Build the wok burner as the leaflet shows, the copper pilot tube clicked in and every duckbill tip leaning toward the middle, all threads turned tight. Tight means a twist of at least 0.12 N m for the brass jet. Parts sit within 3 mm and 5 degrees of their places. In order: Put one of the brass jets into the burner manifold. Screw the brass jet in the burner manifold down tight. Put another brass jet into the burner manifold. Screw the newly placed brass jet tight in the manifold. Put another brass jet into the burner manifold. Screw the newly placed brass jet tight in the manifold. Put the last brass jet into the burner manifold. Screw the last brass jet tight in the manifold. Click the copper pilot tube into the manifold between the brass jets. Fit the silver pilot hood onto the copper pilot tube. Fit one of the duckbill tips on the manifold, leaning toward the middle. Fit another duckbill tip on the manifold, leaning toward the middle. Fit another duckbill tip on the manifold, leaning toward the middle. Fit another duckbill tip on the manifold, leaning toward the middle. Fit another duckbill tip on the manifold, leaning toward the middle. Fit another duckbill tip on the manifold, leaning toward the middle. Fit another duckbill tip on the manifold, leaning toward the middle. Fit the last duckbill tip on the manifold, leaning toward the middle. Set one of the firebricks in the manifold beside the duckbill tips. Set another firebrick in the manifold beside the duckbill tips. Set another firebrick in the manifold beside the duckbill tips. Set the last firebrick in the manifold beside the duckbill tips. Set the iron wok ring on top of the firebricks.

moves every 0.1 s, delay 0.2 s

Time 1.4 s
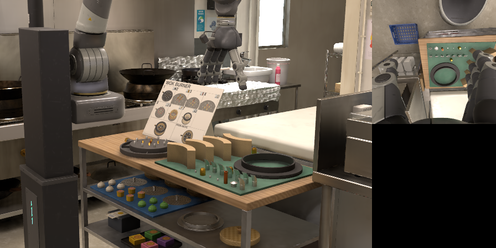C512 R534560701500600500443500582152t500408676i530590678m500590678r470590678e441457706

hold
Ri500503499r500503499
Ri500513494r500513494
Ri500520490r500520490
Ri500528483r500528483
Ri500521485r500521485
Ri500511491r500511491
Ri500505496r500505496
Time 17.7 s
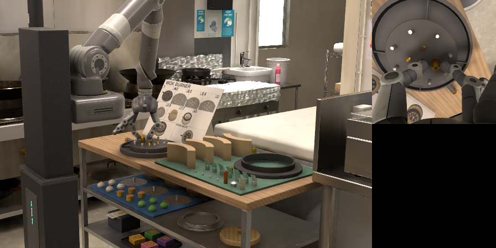C512 R456639841497600499401497487025t500475675i530625657m500524678r470616664e469491783

R500503501499462502500t500501500i500499501m500496499
R500503501498475502500t500503499i500496504m500491498r500502498
R500502500499489501500t500501500i500500501m500495500r500505496
Rt500499501i500501499m500497501
Rt500502499i500500499m500498499r500504496
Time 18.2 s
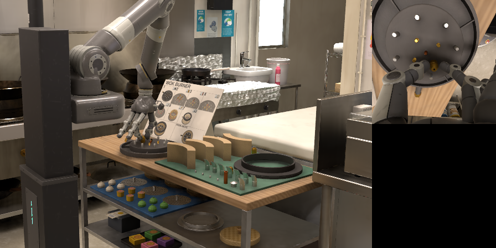C512 R456640841496600495440494420019t500479675i530624658m500521677r470620661e476497782

Rt500506498i500497503m500492497r500499501
Rt500509497i500494505m500489495r500494505
R500500500500501500500i500493506r500493506
R500500500500511500500t500509497i500492506m500488496r500492506
R500500500500523500500i500493505r500493505
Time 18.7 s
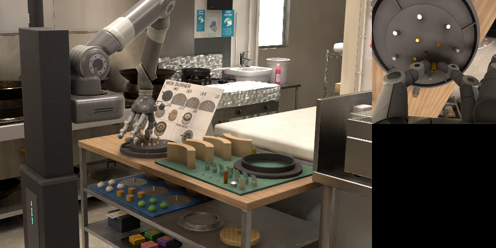C512 R456640841496600495442494419014t500480675i530619662m500517677r470619662e476497782

R500500500500537500500i500495503r500496503
R500500500500548500500r500499501
R500500500500553499500i500501499
R501500501500554499500
R501500502500554500500
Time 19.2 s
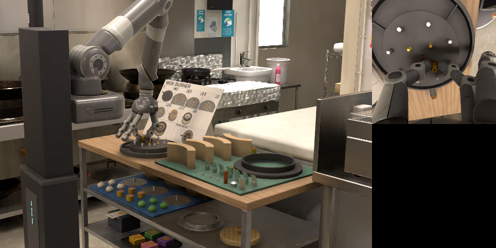C512 R456640841494600497409493460013t500482675i530604673m500518677r470608670e473494782

R502500502500554500500
R503500502500555499500
R504500503500556499500
R505500502500556499500t500505499r500499500
R506500502500556499500
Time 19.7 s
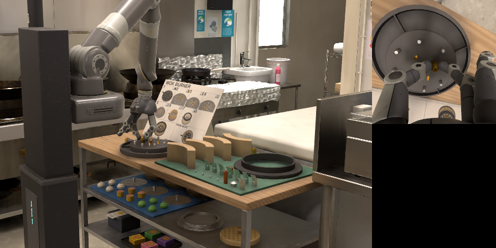C512 R454640841494600503419494558013t500483674i530603674m500520678r470608670e463488785

R506501501500557499500r500498501
R507501500500557499500t500505498r500495503
R506501499500557499500
R504502499499557499500t500505498m500487495r500495502
R501502499499556499500r500497501
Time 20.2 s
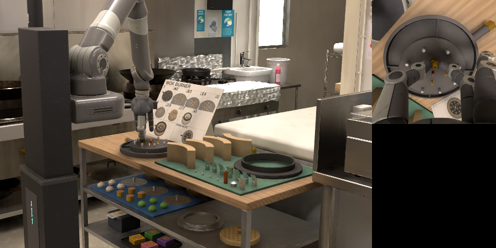C512 R455640842500600506513494599015t500482675i530603674m500520678r470606671e447484791

R500502500500556499500t500507498m500491497r500497501
R500502502500556499500t500508497m500492497r500495502
R500502502500556499500r500495502
R501502503500557499500r500496502
R503502504500557499500m500494498
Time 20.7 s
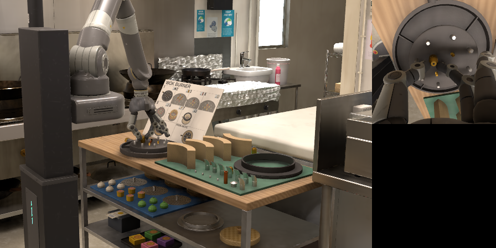C512 R456640841505600502594495535011t500480676i530603674m500514676r470599674e430485796

R504502504500556499500m500493498
R505502504500556499500t500510497
R506502503500557499500m500494498
R507502502500557499500m500492497
R508502502500556498500
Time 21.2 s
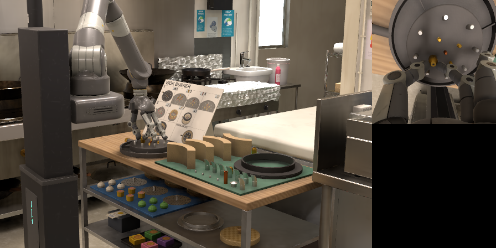C512 R454640841503600496575495434011t500480676i530603674m500514676r470595676e415490801

R508502500499556498500t500509497m500493497
R507502499499557499500t500506498i500506496m500497499r500501499
R506503498499557499500t500504499m500499500r500505497
R505503497499549500500t500502500i500504498r500503499
R502503498500537500500t500499500i500499500m500499500r500499501
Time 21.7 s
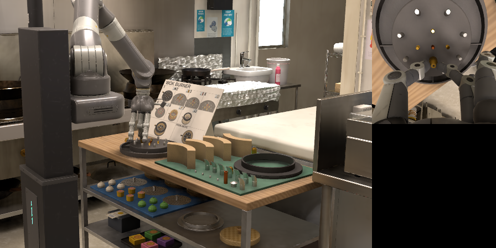C512 R455640842498600494476494403012t500480676i530603674m500515676r470595676e404498805

R501503499500522500500t500497500i500499501m500500499
R500502500500509500500t500496500i500498501m500501500
Rt500496500i500496502m500502500
Rt500496500i500501500r500503498
Ri500505497m500502500r500505498
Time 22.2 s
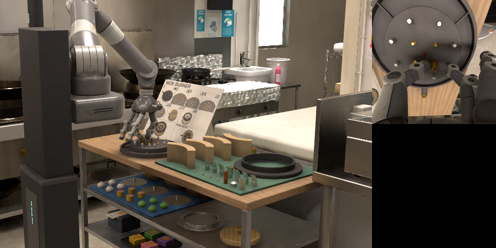C512 R456640841495600496426494433016t500478676i530603673m500517676r470596676e399502807

R500500500500492499500
R500499500501481499500i500502499m500501500
R499498499501466499500
R500497499502453499500i500505497m500500501r500505497
R500498499501446500500i500509493m500501501r500513492
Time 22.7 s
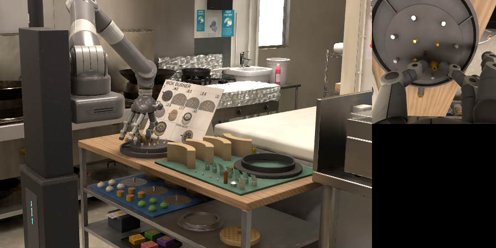C512 R456640842496600496436495423022t500475676i530606671m500520676r470601674e399501807

R500499499500444500500i500511492m500502501r500518488
R500500500501444500500i500508494r500516488
R500500500500444500500i500513489r500510492
R500499500500444500500i500509492r500506495
R500499500500444501500t500501500
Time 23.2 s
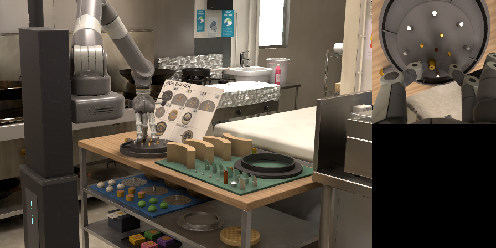C512 R456639841501600497530496405024t500474676i530615666m500522677r470617663e410493803

R500500499500444501500
R500500499500444500500
R500500499500445500500
R500500499500445500500
R501500499500444501500
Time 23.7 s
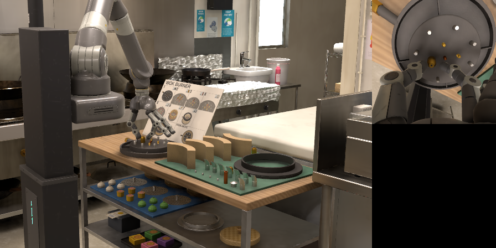C512 R456639841504600499598496483025t500474676i530623658m500522677r470623658e423487799

R501500499500444501500i500501500r500501499
R500500499500445501500m500501501
R500500500500445500500
R501500500500444500500
R501500500500444501500
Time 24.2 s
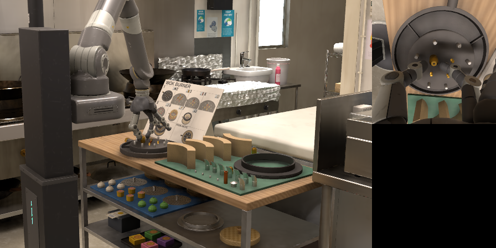C512 R456639841502600503561497579024t500475676i530624657m500522678r470624658e438484794

R501500500500445501500
R501500500500445500500
R500500499500445500500
R500500499500444501500
R501500500500444501500
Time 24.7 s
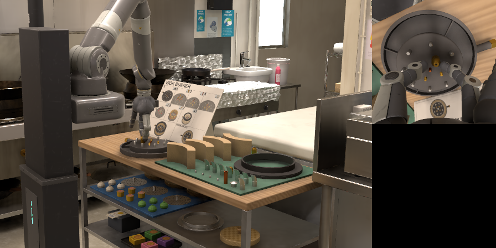C512 R456639841499600503459497591025t500475676i530624657m500523678r470624657e452485789

R501500500500444500500m500499499
R500500500500446500500
R500500500500447500500
R500501500500447500500t500505500
R500500500500447500500m500501500
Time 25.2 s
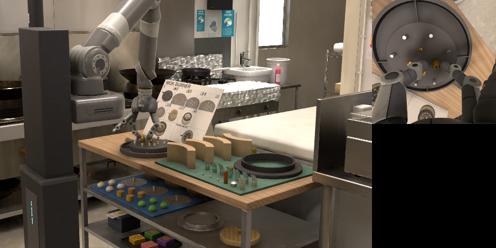C512 R456639841496600500400496508025t500475676i530624657m500523678r470624657e466489784

R499501501499451501500t500501500m500500501
R500503501499462502500t500502499i500498501m500494499r500498501
R501504501499481502500t500502500i500500499m500498500r500500499
R500502500499506501500t500500501i500501499m500499500r500501499
R499500499499527500500t500503499i500501500m500496499r500501500
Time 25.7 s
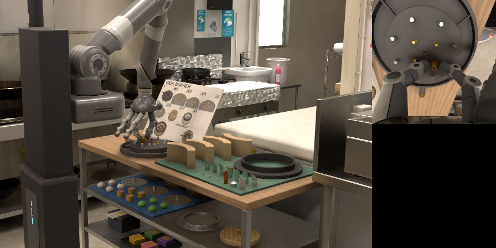C512 R456640841497600496434495425021t500478676i530623658m500522678r470624658e474495782

R500500499500543500500t500507498i500497503m500489497r500497503
R500500500500552500500t500510496i500493506m500486495r500493506e485489503
R500500500500554500500i500493506r500493506
R501500501500553499500i500492506m500486495r500492506
R502499502500553499500i500492506r500492506
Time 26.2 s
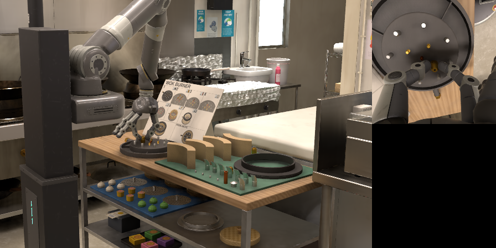C512 R456640841494600498405493470013t500482675i530621660m500519677r470621660e471493783

R502499503501554499500t500506498i500492506r500492506
R503500503501555499500i500492505r500492505
R504500502500556499500i500492505r500492505
R506500502500557500500i500493504r500492505
R506500502500557499500t500505499i500492504r500492504
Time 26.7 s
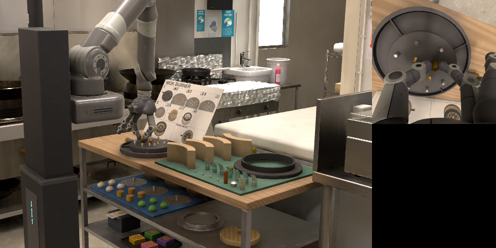C512 R454640841495600504425494566013t500484674i530610669m500520678r470610669e459487787

R507500501500557499500
R507501500500556499500i500494503
R504502499500556499500t500504499i500496502m500489497r500496501
R502503499499557499500t500502499i500502499m500495498r500502499
R500503500499557499500i500507496m500497499r500507497
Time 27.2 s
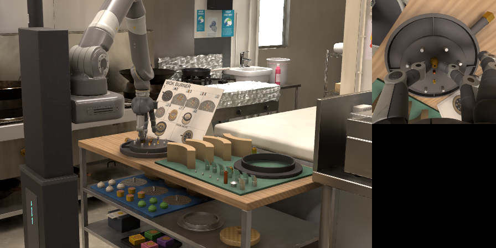C512 R455640842501600506523494597012t500483675i530599674m500517677r470599674e444484791

R500502501500556499500i500509495r500509496
R500502502500556499500i500507496r500506496
R501502503500556499500t500504499i500505497m500499500r500504497
R502502503500556499500i500504498r500504497
R503502503500556499500i500503498
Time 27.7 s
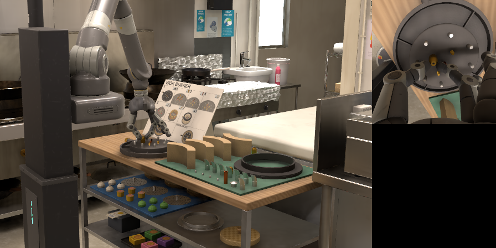C512 R455640841505600501597495524011t500481675i530605671m500514676r470605671e427486797

R504502503500556499500r500503499
R505503502500557499500i500501499r500502499
R505503500499557499500
R505503500499556499500m500499500
R505503499499556499500e475520510
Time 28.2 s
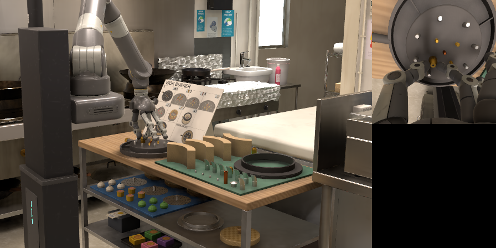C512 R455640842503600496567495426012t500480676i530609668m500515676r470610668e412491802

R503502498499556499500t500506498e476520509
R502502498499556499500
R502502498499554500500t500504499m500499500
R501502498500543500500t500501500m500499500
R500502499500530500500t500497501m500500499
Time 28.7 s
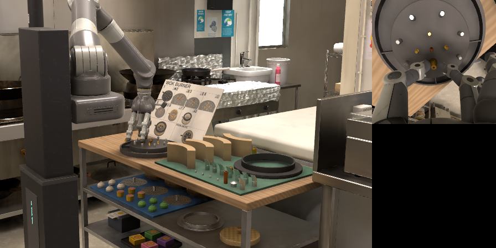C512 R456640842498600494467494406012t500481675i530610668m500516677r470610668e400501807

R499502500500516500500t500495501m500501500
Rt500494501m500503500
R500501500t500496500m500502500
hold
hold
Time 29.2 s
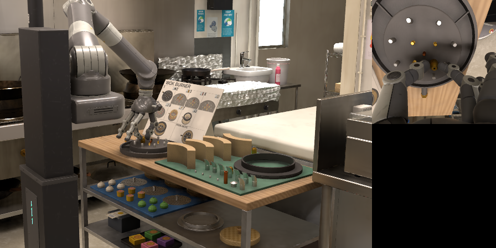C512 R456640841495600496426494433018t500478676i530610668m500519677r470610668e396505808

hold
hold
R500501500
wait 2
R500500500500498500500
R500499499500488499500
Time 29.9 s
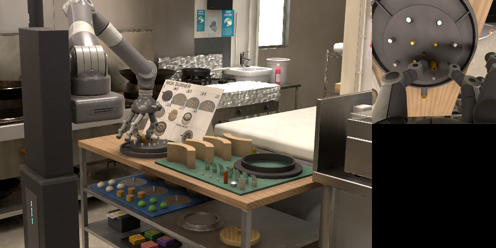C512 R456641841495600496426494433021t500476676i530610668m500520677r470610668e396505808

R500498499501475499500
R500497499502461499500
R500497500502450500500t500499500i500507496m500501500r500506496
R500498500501444500500i500510493m500502501r500510493
R500499500500443500500i500510492r500511492
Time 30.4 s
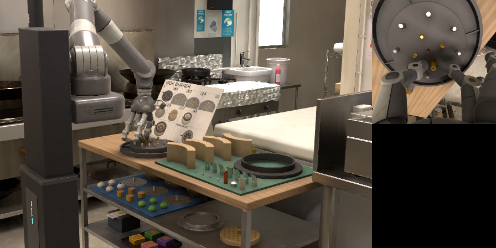C512 R456640841499600496465496407021t500476676i530610668m500520677r470610668e398501806

R500500500500444500500m500502501r500508493
R500500500500445500500i500506494
R500499499500445500500
R500499499500444500500
R500500499500444500500
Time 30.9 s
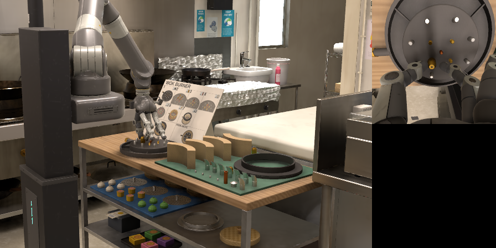C512 R456640841502600497566496425025t500475676i530617663m500522678r470623658e410492803

R500500499500444501500
R500500499500444501500
R501500499500445500500
R500500499500445500500i500506494r500501500
R500499500500444501500
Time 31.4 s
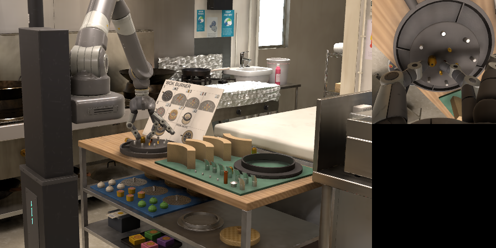C512 R456639841504600501597496524025t500475676i530618663m500522678r470623658e425486798

R501500500500444501500
R501500499500445501500
R500500499500445500500i500506494
R501500500500445500500
R501500500500444501500
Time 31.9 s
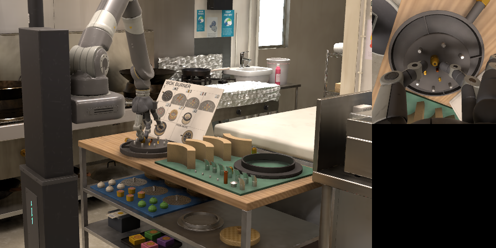C512 R456639841501600503525497597025t500475676i530618662m500522678r470624657e440484793

R501500500500444501500
R501500499500444500500
R500500499500445500500
R500500500500445501500
R501501500500444501500
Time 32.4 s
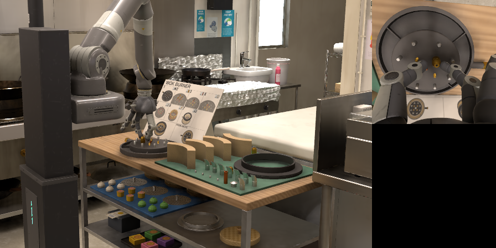C512 R456639841498600502426497567026t500475676i530619662m500524678r470624657e454486788

R501501500500444500500
R500500500500445500500t500504500r500500499
R499500501500446500500t500505500
R500500501500447500500t500505500r500501499
R500502500499456501500t500502499i500505495m500495499r500501500
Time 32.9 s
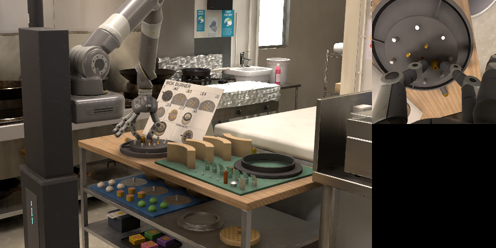C512 R456639841497600499406496467024t500476676i530619662m500523678r470623658e467491784

R500503500498470502500t500502500i500506495m500497500
R500503500499493502500m500495500r500499501
R500501500500517501500t500503500i500504496m500497499
R500501499500537500500t500506498i500498501m500492497r500496503
R500500500500549500500t500509497i500493506m500488495r500493506e486491504
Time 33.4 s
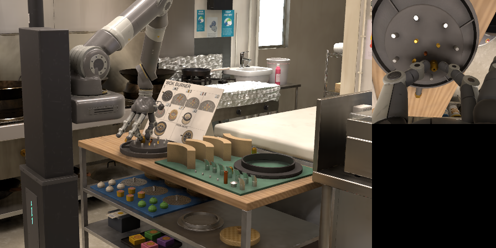C512 R456640841496600495434494426016t500480676i530623659m500519678r470623658e473495783

R500500501500554500500i500492506r500491507
R500500502500556500500t500508497i500492506m500487495r500493505
R501499502500556499500i500492506r500494504
R502499503500556499500i500492505r500494504
R503500503501557499500t500506498i500492505r500493504
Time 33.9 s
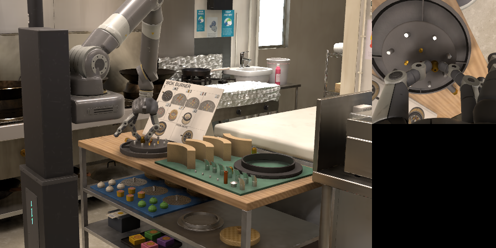C512 R455641840493600500401493512012t500484675i530614666m500519677r470612668e467491785

R504500503501557499500i500492505r500494504
R505499503500557499500i500492505r500495503
R506500503500556499500t500505498i500493504r500496502
R507500502500556499500i500496502r500498501
R507501501500557499500i500498501r500498501
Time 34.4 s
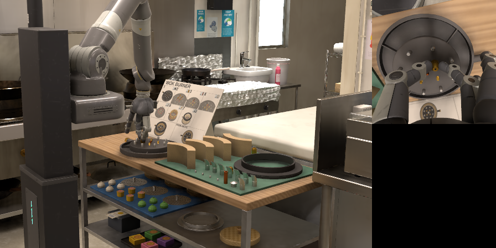C512 R454640841497600505464494593013t500484675i530602673m500520677r470603673e453486789

R505502499500557499500t500503499i500499500m500489497r500498501
R502502499500557499500t500502500i500502498m500495499r500501499
R500503500500557499500i500506496m500497500r500504497
R499503501500556500500i500508495r500506496
R500502502500556500500t500503499i500507496m500499500r500506496
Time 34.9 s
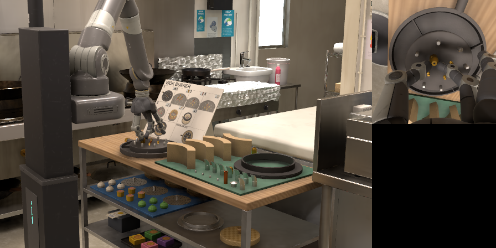C512 R456640841504600505566494575009t500483675i530599674m500515676r470601674e437484794

R501503503499556499500i500504498r500503498e463512513
R502503504499557499500i500500501r500499500
R502502504500557499500t500503499i500497502m500501500r500497502
R504502504500556498500t500504499
R505503503500556498500i500497501r500498502
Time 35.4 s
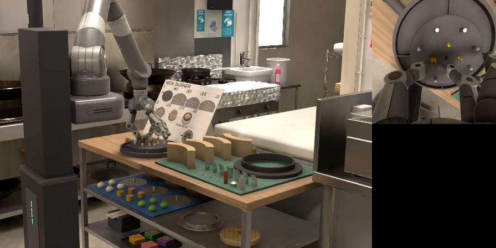C512 R455640841504600498597495478010t500481675i530607670m500515676r470606670e419488800

R505503501500557499500i500499500m500499500r500499501
R505503500500557499500i500502499r500502499
R505503499499556499500i500505498r500504498
R504503498499556499500t500506498i500505497r500505497
R503502497499556500500i500503498
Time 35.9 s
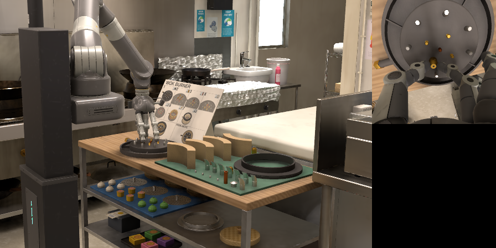C512 R455640842501600495526495404013t500480676i530605671m500516677r470605671e405496804

R502502497499556500500t500505499
R501502498499547500500t500502500i500500501m500499500r500499500
R499502499500534500500t500498500i500499501m500501500r500499501
R500502499500520500500t500496500m500501500r500499501
Rt500495500m500503500
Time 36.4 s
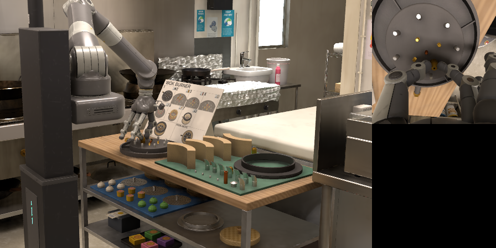C512 R456640841496600496435494424012t500482675i530610669m500517677r470608669e396505808

Rt500496500
Rt500497500m500502500
hold
R500499500501493499500
R499498500502483498500t500499500i500508495m500501500r500508495
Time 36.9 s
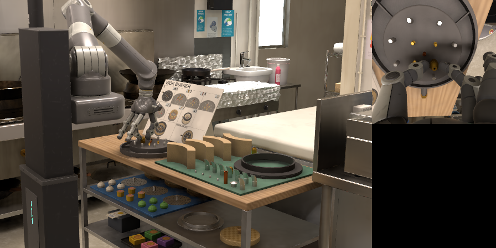C512 R456640841495600496427494432020t500477675i530608670m500520677r470608670e394506808

R499497499503472498500t500499500i500510493r500510493
R500498498503463498500i500510492r500510493
R500498499503459499500m500501501r500508493
R500499500502459500500i500504497r500508493
R500499500500465500500i500505496m500501501
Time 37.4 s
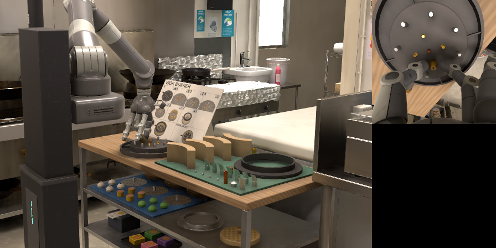C512 R456640841499600499467499406022t500476675i530615665m500521677r470617664e397501806

R500500500500474500500t500499500i500506495m500501500e507495499
R499502500500486500500i500505496
R500505500t500501501i500507493m500497500r500501499
R501507500t500504500m500495500
R500507500t500499500m500495500
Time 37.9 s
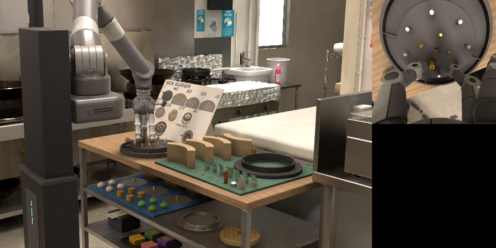C512 R456640841500600500515500401025t500475675i530619662m500523678r470624658e403496804

R500504499500500500500t500499500m500495500
Rm500495500
Rm500495500
Rm500495500
Rt500507498i500504496m500490496r500498501
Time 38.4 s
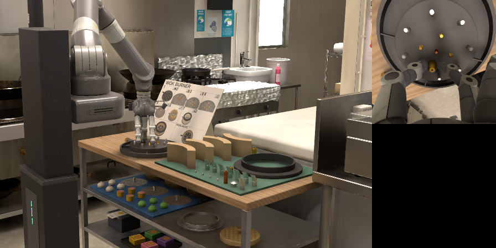C512 R456642841500600500515500401018t500474676i530619662m500515678r470624657e404498805

Rt500516495i500501499m500479490r500493506
Rt500523491i500497502m500469483r500492506
R500500500500506500500t500523490i500495504m500468482r500492506
R500500500500513500500t500524490i500495504m500466481r500492506
R500500500500517500500t500525490i500497502m500465480r500492505
R500500500500517500500t500524490i500498501r500492505
R500500500500517500500i500498501m500464480r500492505
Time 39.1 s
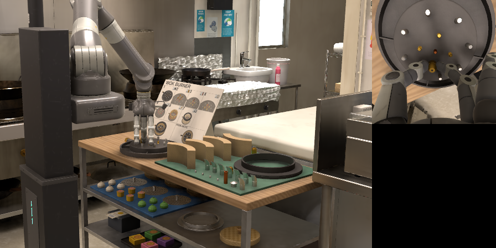C512 R456642841500600500505500400013t500477675i530611668m500513678r470614665e402498806

R500500500500517500500i500496502r500492505
R500499501500517500500i500495503r500492504
R501499501500517500500i500494503r500492504
R501500501501517499500i500494503r500493504
R501500501501517499500
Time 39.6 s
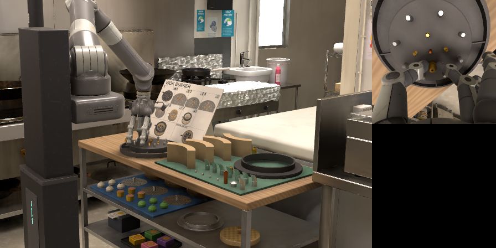C512 R456642841499600499472499404013t500477675i530606671m500514678r470602673e398501807

R501499501500512500500i500495502
hold
Ri500495502
hold
Rt500520492m500468483
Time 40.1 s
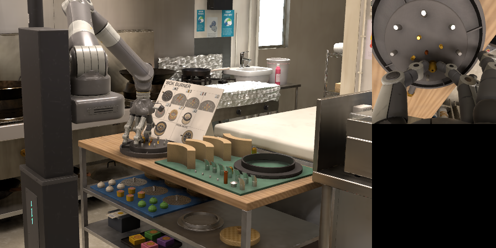C512 R455642841499600499450499413013t500478675i530598675m500514678r470595676e395504807

Rt500508497i500501500m500486494
Rt500499500i500502499m500500501
Rt500498500m500501500
R501499501t500497500m500502500
Rt500496500m500502499
Rt500495500i500512494m500508499r500512493
Rt500498500i500519489m500508499r500517491
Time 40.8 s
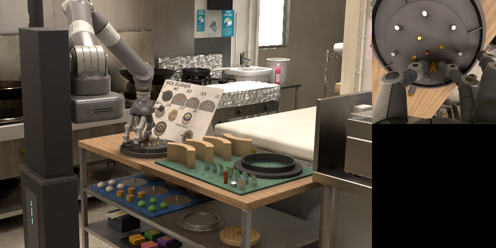C512 R456642841500600500451499413019t500476675i530597675m500518679r470595676e395503807

Rt500501500i500519488m500506499r500520488
Rt500501500i500515489m500502500r500516489
Ri500510492m500499500r500512491
R500499500r500509493
R500496500i500504497
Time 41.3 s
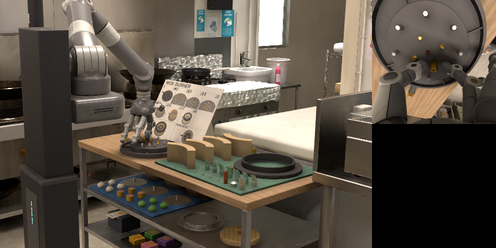C512 R456642841500600500451500413029t500473675i530618663m500526678r470615665e395503807

R500492499500499500500r500502498
R501492499500491500500
R501496500499480500500r500502498
R501500500498466501500r500503497
R500500500497454501500
